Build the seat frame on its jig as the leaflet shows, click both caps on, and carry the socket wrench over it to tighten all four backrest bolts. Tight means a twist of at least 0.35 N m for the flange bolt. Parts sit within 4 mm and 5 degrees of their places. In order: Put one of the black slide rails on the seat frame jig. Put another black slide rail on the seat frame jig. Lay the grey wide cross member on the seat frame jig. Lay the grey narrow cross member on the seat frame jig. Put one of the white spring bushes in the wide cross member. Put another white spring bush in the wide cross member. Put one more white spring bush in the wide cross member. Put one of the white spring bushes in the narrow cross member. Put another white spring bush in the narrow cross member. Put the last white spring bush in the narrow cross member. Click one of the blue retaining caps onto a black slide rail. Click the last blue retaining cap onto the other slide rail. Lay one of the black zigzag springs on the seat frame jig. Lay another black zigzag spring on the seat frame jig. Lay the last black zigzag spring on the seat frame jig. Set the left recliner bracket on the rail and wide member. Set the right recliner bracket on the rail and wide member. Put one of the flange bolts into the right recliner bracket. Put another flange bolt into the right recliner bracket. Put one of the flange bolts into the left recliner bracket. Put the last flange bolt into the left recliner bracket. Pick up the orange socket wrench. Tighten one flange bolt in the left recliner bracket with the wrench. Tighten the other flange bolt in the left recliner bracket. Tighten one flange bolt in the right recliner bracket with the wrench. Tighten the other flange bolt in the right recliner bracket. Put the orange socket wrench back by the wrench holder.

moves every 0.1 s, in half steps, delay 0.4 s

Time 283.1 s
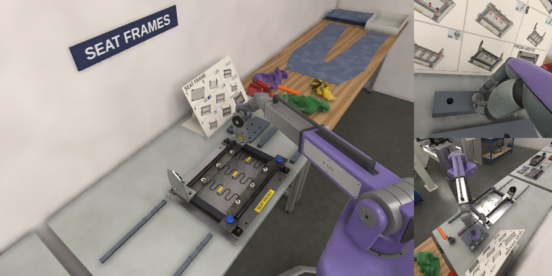C542 R531741543477597491465500594000t515537623i515568623m507536587r492531578l482532570e564689499

Rm500498496r500499496l502499496
Rm500498496r500499496l501499496
Ri501495499m500498496r500499496
Rm500499496r500499496l501500497
Rm500499496r500499496
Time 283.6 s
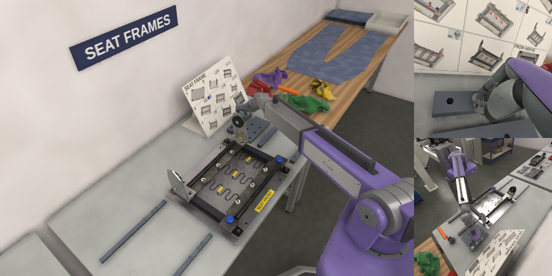C542 R531741543477597491465500594000t515538623i515564623m507535584r492530575l483531566e564689499

R500496500m500499496r500499496
R500472500m500499496r500500496l500501499
R496444497m500499496l500501499
R472424481500496500500
R445420462500492500500i501493499m501500496r500500497
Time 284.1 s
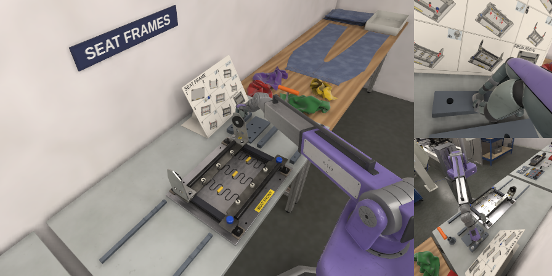C542 R531741543477597491465500594000t515538623i516564623m506534580r492529570l484530561e564689499

R417428445500490500500
R404442429500488500500
R399458416500486500500
R406468408500484500500
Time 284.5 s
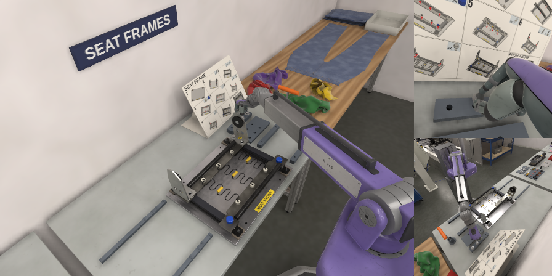C542 R529732542477597491464500593000t515538622i516565623m506533576r492529567l483531559e562681498

R415476398500484500500
R421484388498484501500
R429490384499484503500
R434496379499484503500
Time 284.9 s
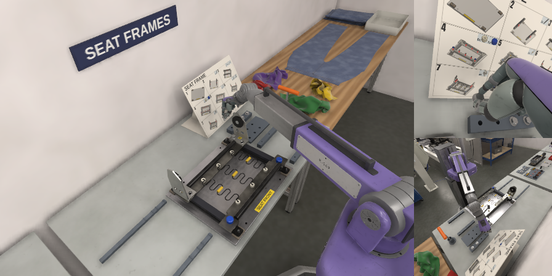C542 R510720528479597490457500590000t515538622i516565623m507533573r492529566l483531559e548671488

R440500378498484501500
R442504374498484501500
R447506374500484500500
R450510372500484500500
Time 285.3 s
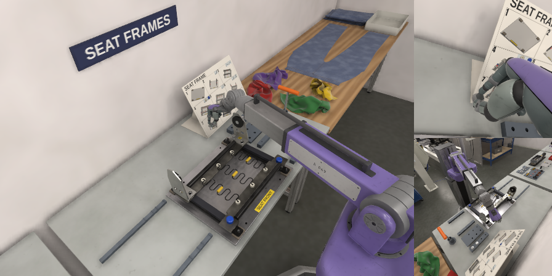C542 R494717507480597488447500585000t515538622i516565623m507533573r492529566l483531559e536668470

R455512372498484501500
R457514371498484501500
R458514373498484501500
R459514374498484501500
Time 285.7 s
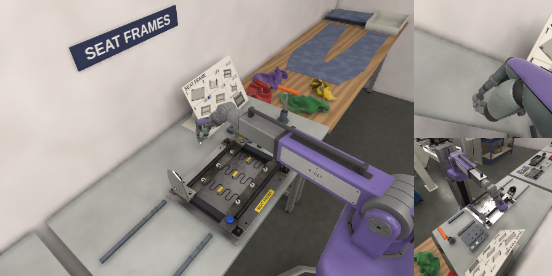C542 R483718484481597486439500579000t515538622i516565623m507533573r492529566l483531559e528668450

R461514380498486501500
R465514389498486501500
R473510412500488500500t502508497r499501498
R481506435500492500500
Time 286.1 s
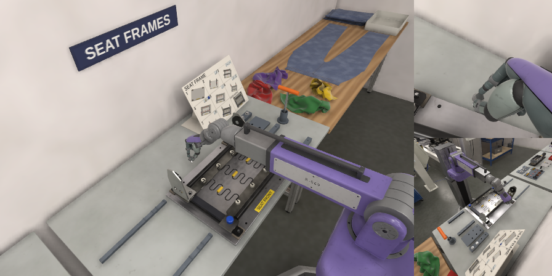C542 R472721455483597484430499571000t515538622i516565623m507533573r492529566l483531559e522671430

R491502466498496501500
R497500486
hold
hold
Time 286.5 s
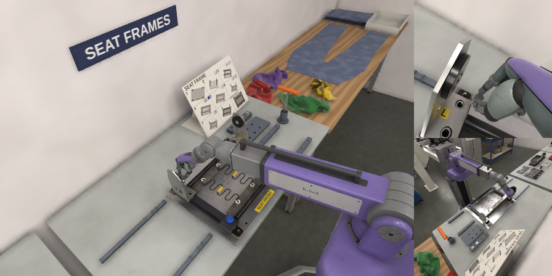C542 R464724432485597483423499564000t515538622i516565623m507533573r492529566l483531559e517673413

Rt499507498i500495499r500500498
Rt499506499i500496499
hold
Rt500506499i501496499
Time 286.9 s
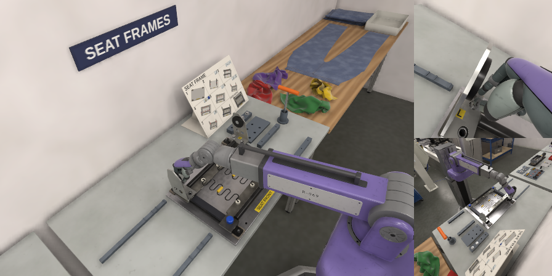C542 R463725428485597482422500563000t516543621i516560622m507533573r492529566l483531558e516674410

Ri501495499
hold
hold
Ri501495499
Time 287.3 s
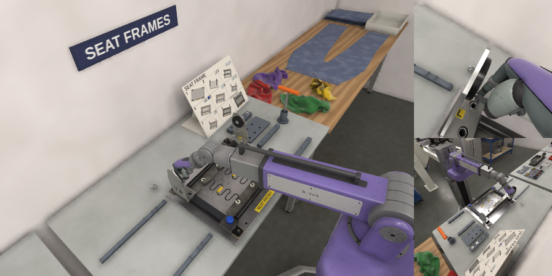C542 R463725428485597482422500563000t516546621i516558621m507534573r492529566l483531558e516674410

R502496499t499503498i500497499m500499501r499500500l500500502
R502494499t499494500i499502501m499501503r499500504l500501504
Rt499485500i499508501m499501508r499501507l500500506
Rt499484501i499510502m499502513r500501505l500501510
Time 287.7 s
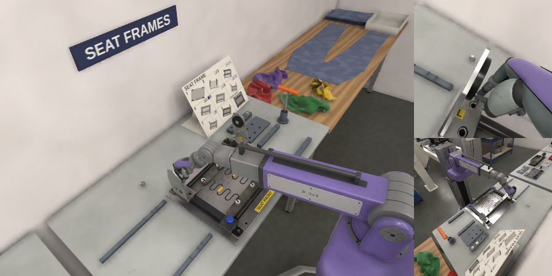C542 R463725428485597482422500563000t516546621i517557621m507534573r492529566l483531558e516674410

Ri499508501m500502511r500501503
Rr500501503
Rr500501503l500501503
Rt500499500m500500501r500501503
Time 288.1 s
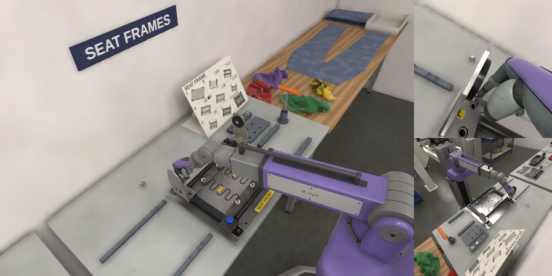C542 R463724428485597482422500563000t515537621i516561622m506535578r491530571l482531563e516673410

Rl500501502
R504498503
hold
R504498503
hold
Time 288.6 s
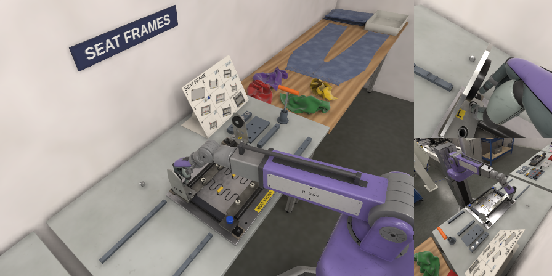C542 R463724428485597482422500563008t515529622i515567623m506536586r492532577l482532569e516673410

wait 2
R500494516498510501500
R494492535497522499500
R478490551495536498500
R460492556493546499500
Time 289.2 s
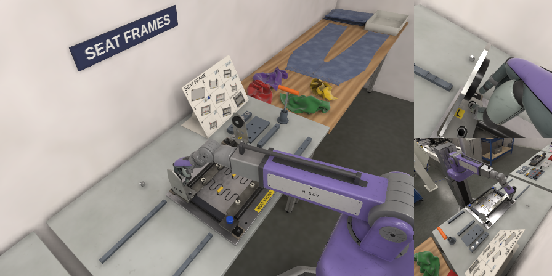C542 R463724428485597482422500563008t515529622i515567623m506536587r492532578l481532570e516673410

R442492557492554502500
R432492551490558503500
R421486539489560506500
R412484523490560508500
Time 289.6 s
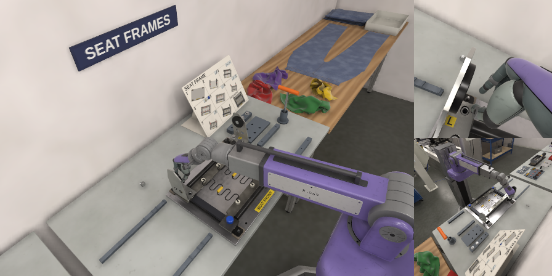C542 R461723434483597482432502573008t515528622i515567623m506536587r492532578l481532570e513672413

R414486506493562508500
R422494495495562512500
R438504486498560513500
R451516481500560512500
